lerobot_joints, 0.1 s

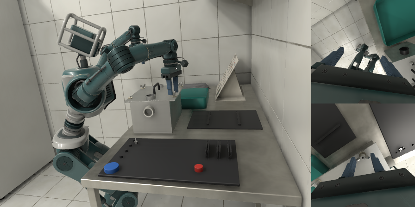R joints 131 42 -115 96 -61 91 89, 453 -216 200, 0 0 -100, -66 -75 0, 44. L joints 158 64 -119 106 -54 114 -108, 327 330 302, 0 0 -100, 49 -87 0, 110. Torso joints 266. Base. Camera 261 -1308 464, 9 96 -27, 99 -12 -10
{"right_j1.pos": 130.8, "right_j2.pos": 42.5, "right_j3.pos": -115.2, "right_j4.pos": 96.4, "right_j5.pos": -61.0, "right_j6.pos": 91.4, "right_j7.pos": 88.6, "right_grip.pos": 40, "left_j1.pos": 157.7, "left_j2.pos": 63.9, "left_j3.pos": -119.4, "left_j4.pos": 105.9, "left_j5.pos": -53.6, "left_j6.pos": 113.8, "left_j7.pos": -108.1, "left_grip.pos": 100, "t1.pos": 265.8, "forward.pos": 0.0, "left.pos": 0.0, "turn_left.pos": 0.0}

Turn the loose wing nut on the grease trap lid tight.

{"right_j1.pos": 130.6, "right_j2.pos": 42.4, "right_j3.pos": -115.2, "right_j4.pos": 94.9, "right_j5.pos": -61.2, "right_j6.pos": 91.9, "right_j7.pos": 87.3, "right_grip.pos": 47, "left_j1.pos": 157.7, "left_j2.pos": 63.8, "left_j3.pos": -119.4, "left_j4.pos": 105.9, "left_j5.pos": -53.6, "left_j6.pos": 113.8, "left_j7.pos": -108.1, "left_grip.pos": 100, "t1.pos": 265.9, "forward.pos": 0.0, "left.pos": 0.0, "turn_left.pos": 0.0}
